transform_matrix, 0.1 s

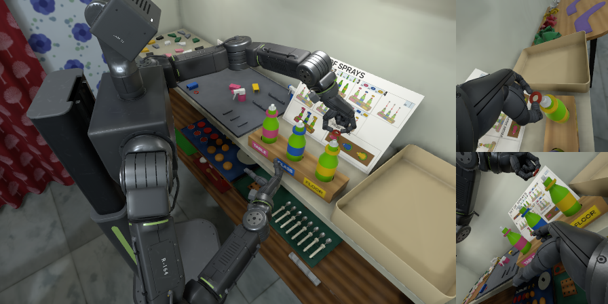R 375 -73 937, -14 99 0, 99 14 0, 81, tips 13 -10 103, 18 89 104, 3 90 105, -11 90 102, -24 88 86. L 589 -91 1045, -8 -13 -99, -90 43 2, 11, tips 15 -23 91, 15 -55 91, 6 -37 54, -8 -35 49, -18 -34 44. Base. Camera 181 -604 1569, 12 69 -71, 98 -21 -4
right matrix: 0.002 0.990 -0.141 0.375 -0.003 0.141 0.990 -0.073 1.000 -0.001 0.004 0.937; gripper: 0.081; thumb: 0.013 -0.010 0.103; index: 0.018 0.089 0.104; middle: 0.003 0.090 0.105; ring: -0.011 0.090 0.102; little: -0.024 0.088 0.086
left matrix: -0.419 -0.904 -0.079 0.589 -0.895 0.426 -0.131 -0.091 0.152 0.015 -0.988 1.045; gripper: 0.011; thumb: 0.015 -0.023 0.091; index: 0.015 -0.055 0.091; middle: 0.006 -0.037 0.054; ring: -0.008 -0.035 0.049; little: -0.018 -0.034 0.044
base: 0.000 0.000 0.000

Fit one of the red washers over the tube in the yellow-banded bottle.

right matrix: 0.002 0.990 -0.141 0.375 -0.001 0.141 0.990 -0.073 1.000 -0.002 0.001 0.937
left matrix: -0.421 -0.904 -0.075 0.587 -0.894 0.428 -0.136 -0.103 0.155 0.010 -0.988 1.030; gripper: 0.000; thumb: 0.015 -0.026 0.089; index: 0.015 -0.050 0.089
